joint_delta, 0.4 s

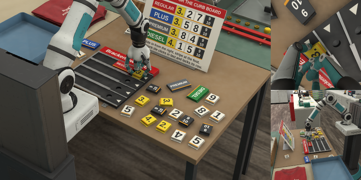R joints 2 39 103 1 38 -88, 590 -12 33, -1 1 -100, 7 100 0, 40, tips 0 -31 149, -20 7 93, 17 21 147, -16 21 148, 13 4 121. Torso joints 665. Base. Camera -823 -895 1280, 65 42 -63, 54 -84 0

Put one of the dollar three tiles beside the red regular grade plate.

R501501501506499493524t500484498i500500500m506508500r494508500l502500498 B500500500
